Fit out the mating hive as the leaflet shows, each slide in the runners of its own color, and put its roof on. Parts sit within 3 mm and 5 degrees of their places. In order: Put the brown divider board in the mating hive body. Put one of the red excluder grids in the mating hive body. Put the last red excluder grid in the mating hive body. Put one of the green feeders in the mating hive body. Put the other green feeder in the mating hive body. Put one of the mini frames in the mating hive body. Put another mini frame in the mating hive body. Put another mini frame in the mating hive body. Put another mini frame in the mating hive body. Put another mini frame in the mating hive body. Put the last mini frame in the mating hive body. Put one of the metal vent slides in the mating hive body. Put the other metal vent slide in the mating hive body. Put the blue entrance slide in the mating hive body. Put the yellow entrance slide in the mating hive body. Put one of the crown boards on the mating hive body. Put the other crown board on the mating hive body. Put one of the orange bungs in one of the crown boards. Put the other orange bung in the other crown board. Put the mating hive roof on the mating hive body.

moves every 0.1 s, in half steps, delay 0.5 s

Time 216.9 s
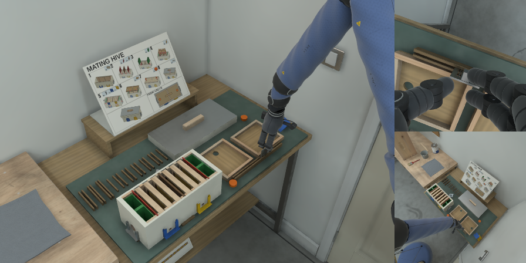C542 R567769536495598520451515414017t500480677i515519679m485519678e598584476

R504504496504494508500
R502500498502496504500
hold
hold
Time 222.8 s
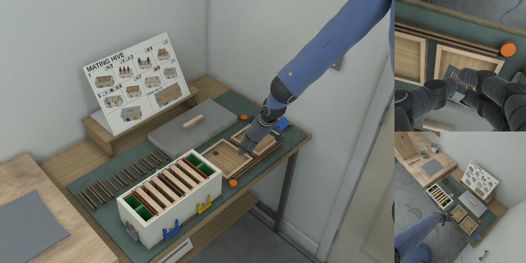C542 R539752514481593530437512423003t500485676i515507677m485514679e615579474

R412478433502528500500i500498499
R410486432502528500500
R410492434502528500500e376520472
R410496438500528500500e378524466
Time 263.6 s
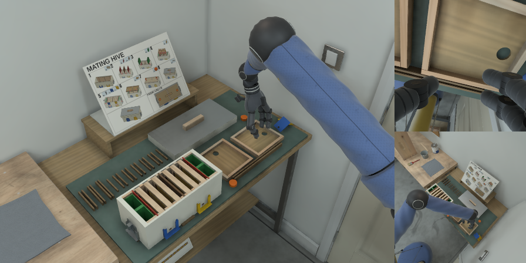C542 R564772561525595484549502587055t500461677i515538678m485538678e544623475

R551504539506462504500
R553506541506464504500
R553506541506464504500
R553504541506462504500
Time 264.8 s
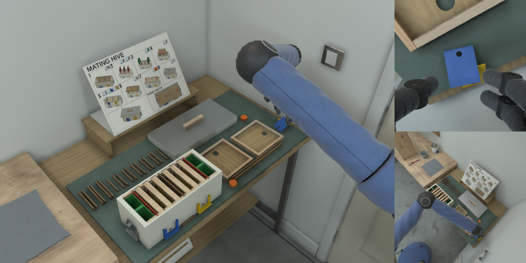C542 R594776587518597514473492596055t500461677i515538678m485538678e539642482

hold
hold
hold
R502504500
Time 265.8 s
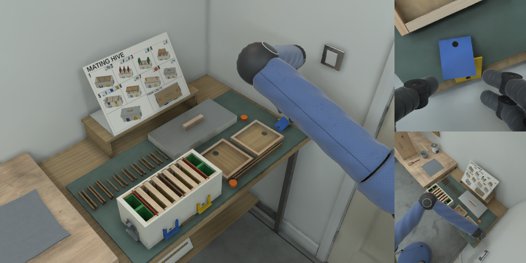C542 R596779589518597516469490595055t500461677i515538678m485538678e540644483

R502506500
hold
hold
hold
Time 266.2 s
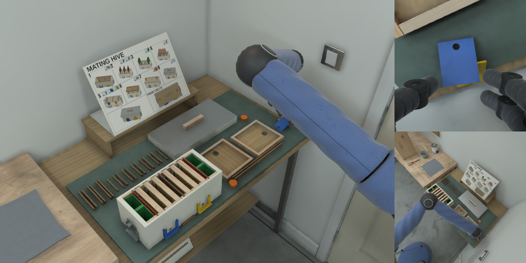C542 R596783589519597516469490595055t500461677i515538678m485538678e539646484

Rt500505500i500495500m500495500
hold
Rt500505500i500495500m500495500
Rt500502500i500499500m500499500
Rt500504499i500496499m500497499
Rt500507498i500494498m500495499
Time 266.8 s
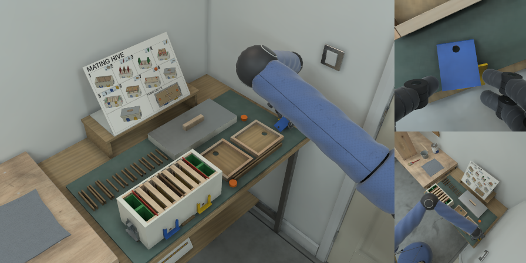C542 R596784589519597516469490595055t500461677i515538678m485538678e540647484

Rt500509498i500493498m500494499
Rt500509498i500491498m500495499
R504494498m500496499
R504490496
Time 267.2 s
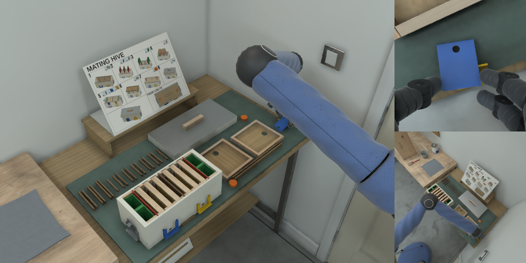C542 R596784589519597516469490595046t500465677i515534678m485533678e540647485

R502480494t500506499i500491499m500499500
R501468492t500504499i500492498m500501500
R497460484502504498500i500492499m500502501
R488458473504512494500t500503500i500493499
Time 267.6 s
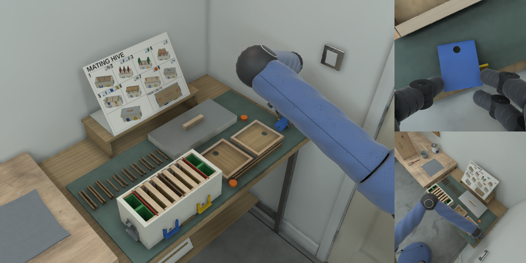C542 R596784589519597516469490595040t500468676i515534678m485527677e540647484

R471460460505518488500t500502500m500502501
R459462446505526484500e452484435
R448470439505530480500i500495499m500502500
R446478439503532478500t500502499
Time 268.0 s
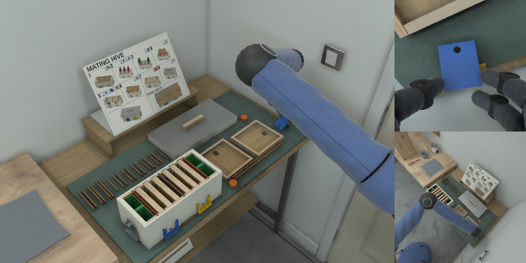C542 R596778587520597517470490595040t500468676i515534678m485527677e538643481

R446486441500532476500m500502500e471492454
R448490441500532476500e488482469
R448490439501532478500t500504499i500494499m500499500
R448490439499532478500t500506499i500493498m500498500
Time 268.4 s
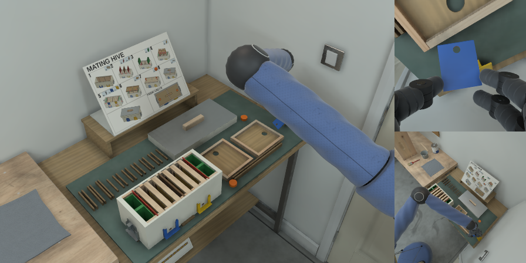C542 R589771577533593516485488598042t500467677i515534679m485529678e528638467

R446492439499532478500i500492498m500497499
R446494441499532478500
R448492441499532478500i500493499m500499500
R450492441499532478500t500504499
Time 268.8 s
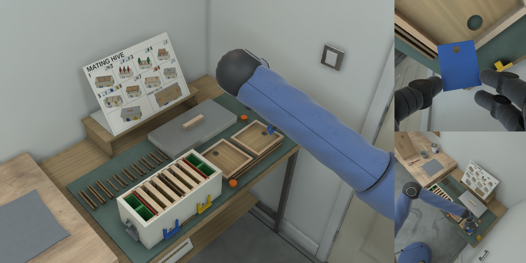C542 R578768564551586508507487599043t500467676i515534679m485530678e524633456

R450494441495534478500i500494498m500501500
R450496441493534478500t500503499i500494498m500501500
R450498443491532479500i500495499
R450500443489532481500i500494499
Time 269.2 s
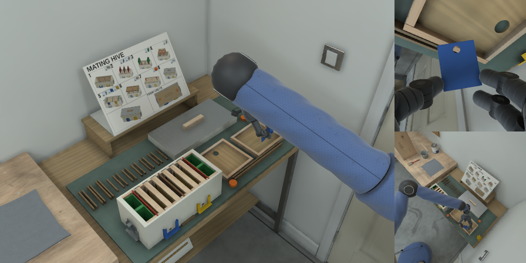C542 R567767551564577494527484595041t500467677i515534678m485528677e521633452

R452502441487534481500t500505499i500493499
R454502443487534483500i500492498m500499500
R454508443487534483500
R454516443485534483500
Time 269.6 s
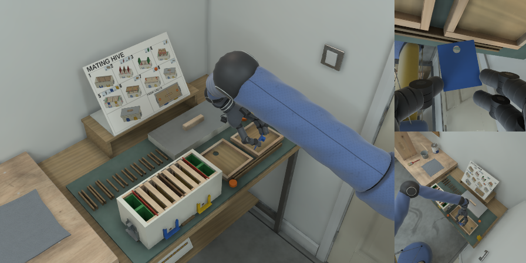C542 R556765538572565476546481587042t500467676i515534678m485528677e523634456

R454524445483532485500i500493499
R457530447483532487500
R469526458487524489500t500504499i500494499m500501500
R487512479
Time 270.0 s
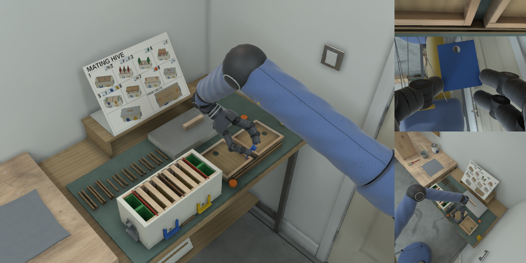C542 R545766525572552454563480575041t500467676i515534678m485528677e531636469

R500500494498504500500
Rt500503500
R504498498
Rt500504499i500493498
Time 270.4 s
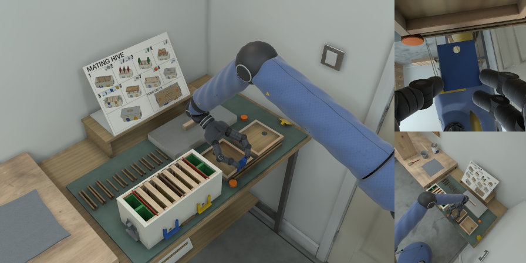C542 R536771514565539435575480563041t500467676i515534678m485527677e540644484

R502500500
R502500502500498498500t500504499i500494499m500501500
R502500502500496498500t500503499i500495499
R500502500500496498500t500504499i500494499
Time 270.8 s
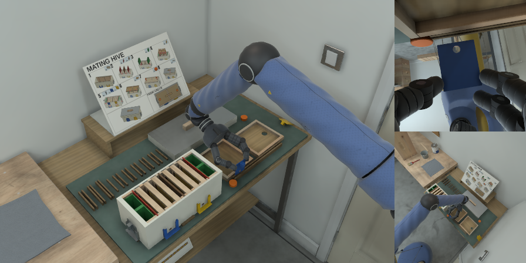C542 R535772513564539434576480562042t500467677i515534678m485528677e542644485

R500506498500496498500
R502508500t500505499i500493499m500499500
R504510500
R502512498
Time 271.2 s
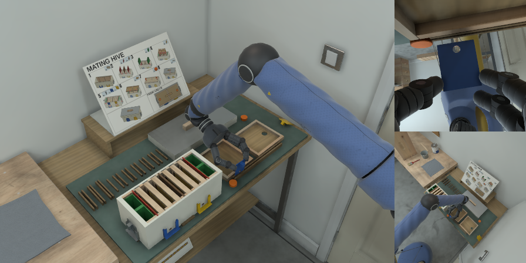C542 R535772513566538435575480563042t500467677i515534678m485529677e540646485

R502516498
R502516500
R502512500t500503499i500494498m500501500
R502506498
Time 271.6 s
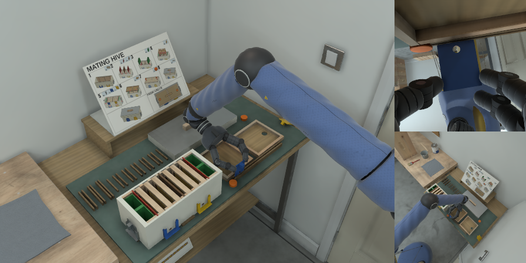C542 R535775514567537436573479565042t500467677i515534679m485529677e539648484

Ri500494499
R504498498t500504499i500494499
Rt500505499i500492499m500499500
Rt500506499i500492498m500498500
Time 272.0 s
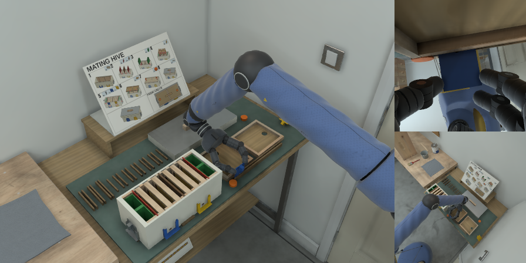C542 R535779514567537436573479565042t500467677i515534678m485528677e538651485

Rt500503499i500496499m500499500
Rt500499500i500501500m500501500
Rt500498500i500502500m500503500
Rt500497500i500503500m500504500
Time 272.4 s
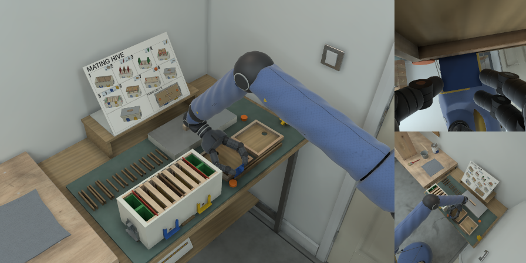C542 R535779513567537436573479565041t500467676i515533678m485528677e538652485

Rt500496500i500504500m500505500
Rt500496500i500504500m500505500
Rt500497500i500502500m500505501
Rt500498500m500504501
R502492498i500499500
R502486498m500502500
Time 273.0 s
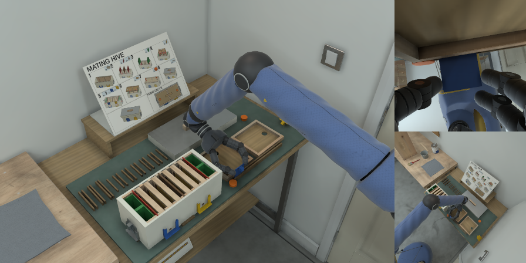C542 R535779513567537436573479565048t500464676i515537678m485532677e538652486

R504478500
R504470500
R502468500
R502474498
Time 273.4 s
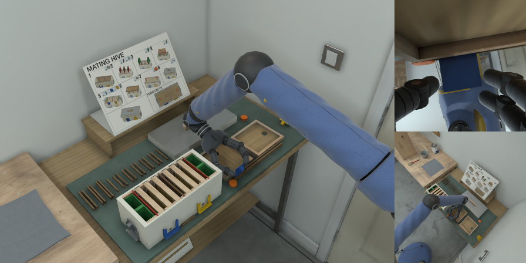C542 R535779513567537436573479565054t500461676i515539678m485536678e538651485

R502486498
hold
R504496500
hold
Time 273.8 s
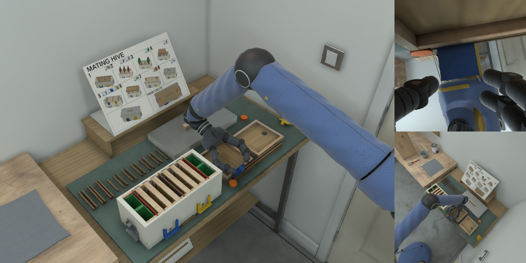C542 R535774514567537436573479564055t500461676i515538678m485538678e539647484

hold
hold
R502496498502500506500t500504500i500495500m500496500
R504494498509502511500t500512500i500487500m500488500
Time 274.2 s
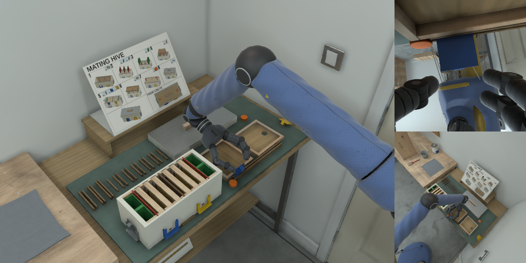C542 R535772513567537436573479565055t500461676i515538678m485538678e539646484

R506490496515504517500
R508486496519506521500t500512500i500487500m500488500
R510486495521506523500t500501500i500498499m500499500
R510488495521506523500t500504499i500496499m500497499
R508490496521506523500t500505500i500495500m500495500e555450515
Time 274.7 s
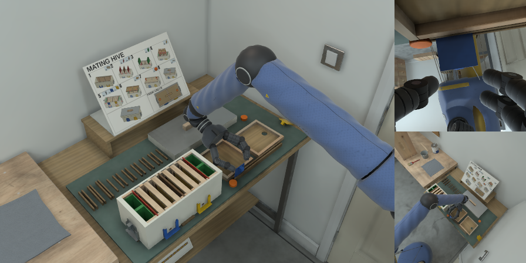C542 R535772513566540436574480564051t500463676i515536678m485536678e541643484

R508492496521506523500t500504500i500496500m500496500e565450520
R508492496523506523500t500504500i500496500m500496500
R510490495526506524500t500501500i500499500m500499500
R510490493528508524500t500504499i500496499m500497499
